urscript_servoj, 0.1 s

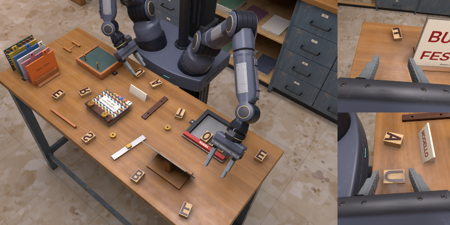R joints -20 22 -16 140 59 33 39, 275 -34 47, -4 67 -74, 100 5 0, 62. L joints 42 26 -7 81 42 36 98, 524 579 117, 70 0 -71, 0 -100 0, 61. Torso joints 495. Base. Camera 1085 835 1143, -49 -41 -77, -64 77 0
servoj([-0.3544, 0.3861, -0.2726, 2.4420, 1.0333, 0.5797, 0.6791]) # right
rq_move(110) # right
servoj([0.7362, 0.4479, -0.1138, 1.4168, 0.7386, 0.6284, 1.7109]) # left
rq_move(114) # left
set_torso([0.495])
set_base([0.000, 0.000, 0.0000])

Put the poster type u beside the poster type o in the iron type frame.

servoj([-0.3312, 0.3953, -0.2519, 2.4571, 1.0988, 0.5535, 0.6243]) # right
